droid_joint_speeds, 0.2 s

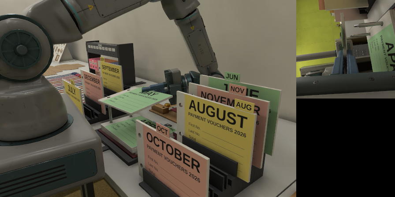R joints -10 63 -4 89 35 107 102, 407 158 143, -90 41 -13, 12 -5 -99, 5. Torso joints 559. Base. Camera 73 -509 364, 43 85 -31, 88 -47 -5

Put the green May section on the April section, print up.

[0.00, 0.12, 0.00, -0.08, 0.01, 0.04, 0.05, 1.00, 0.000, 0.000, 0.000, 0.00]
